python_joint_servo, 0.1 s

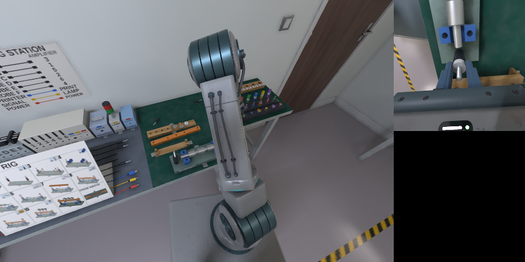R joints -18 35 -36 125 41 32 28, 455 -83 101, 0 0 -100, 97 23 0, 23. Torso joints 566. Base. Head -9 52. Camera -2 139 771, 61 -9 -78, -15 -99 0
arm.servo_j([-0.322, 0.619, -0.632, 2.185, 0.716, 0.553, 0.490])
arm.gripper.move(0.023)
torso.move(0.566)
base.move(0.000, 0.000, 0.000)
head.move(-0.149, 0.900)

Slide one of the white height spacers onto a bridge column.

arm.gripper.move(0.038)
head.move(-0.146, 0.900)
